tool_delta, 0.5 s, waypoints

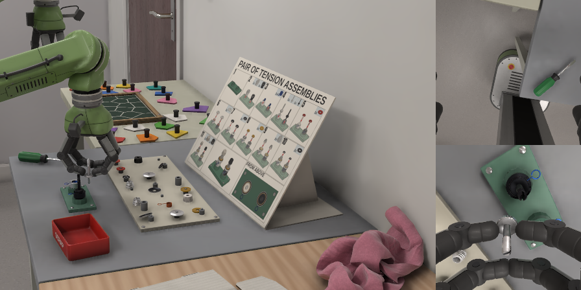R -252 533 1366, 0 100 5, -99 0 14, 12, tips 19 -15 131, 18 14 131, -18 6 129, -18 -6 130. L -401 386 1689, -1 100 0, 48 0 -88, 126, tips 18 74 147, 18 -74 147, -18 -74 147, -18 74 147. Base. Camera 587, 1 32 95, 100 -2 0

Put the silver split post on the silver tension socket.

R481544502497498448488t500507496i500491495m500494497r500506497 L500500500 B500500500
